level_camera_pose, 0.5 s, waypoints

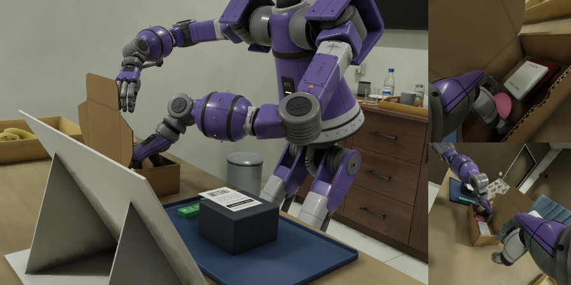R -245 250 1354, -1 97 -24, -5 -24 -97, 30, tips 15 25 124, 21 69 125, 4 69 126, -12 70 122. L -169 399 1087, 0 100 -1, 93 1 36, 79, tips 15 -1 124, 21 -93 125, 4 -97 126, -13 -92 121. Base. Camera 417, 1 25 97, 100 -4 0
R439562589499597476495476403030t500500500i500500500m500500500r500500500 L458600522500600499593501536079t500500500i500500500m500500500r500500500 B500500500

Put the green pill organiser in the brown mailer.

Rr499501500 L460580522500600499594500534074t500497500i500503500m500504500r500503500
